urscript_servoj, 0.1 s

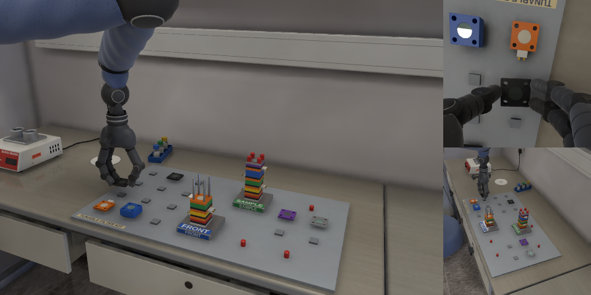R joints 108 52 -124 131 -68 -4 47, 556 -289 72, 0 1 -100, -47 89 1, 40, tips 0 -34 177, 15 28 178, -15 29 178. Torso joints 673. Base. Camera 77 -1228 552, 65 68 -34, 73 -68 2
servoj([1.8909, 0.9155, -2.1633, 2.2850, -1.1894, -0.0698, 0.8149])
rq_move(188)
set_thumb([0.000, -0.034, 0.177])
set_index([0.015, 0.028, 0.178])
set_middle([-0.015, 0.029, 0.178])
set_torso([0.673])
set_base([0.000, 0.000, 0.0000])

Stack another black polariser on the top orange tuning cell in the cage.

servoj([1.9651, 0.9856, -2.1753, 2.2702, -1.2257, -0.0060, 0.5424])
rq_move(213)
set_thumb([0.000, -0.028, 0.175])
set_index([0.015, 0.025, 0.177])
set_middle([-0.015, 0.025, 0.177])
set_base([0.000, 0.000, -0.0003])
